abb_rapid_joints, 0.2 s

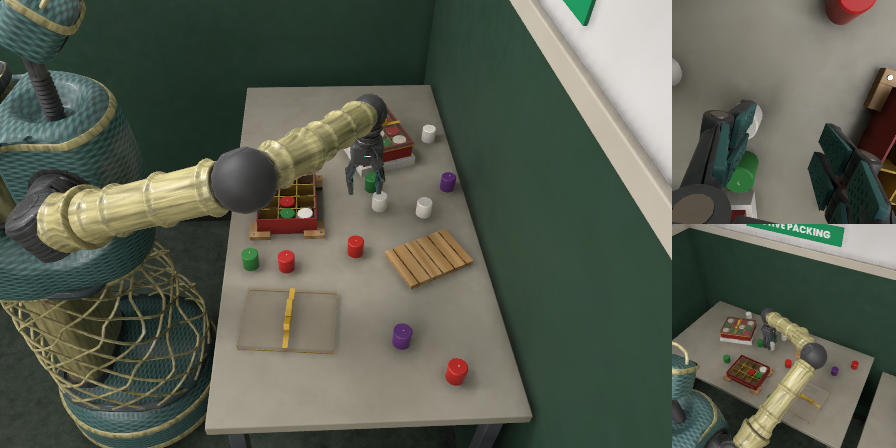R joints 118 14 63 89 -61 -73 -30, 765 85 109, 0 0 -100, -100 -6 0, 62. Torso joints 512. Base. Camera 698 -1057 1098, -1 71 -71, 100 2 1
MoveAbsJ [117.6,14.3,63.1,88.8,-61.5,-73.2,-29.5], vmax, fine, tool0;
g_MoveTo 61.9;
Set_torso [512.4];
Set_base [0.0,0.0,0.0];

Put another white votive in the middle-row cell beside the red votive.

MoveAbsJ [114.9,11.7,62.9,79.9,-61.7,-74.7,-34.8], vmax, fine, tool0;
Set_torso [510.3];
Set_base [0.2,0.0,0.0];
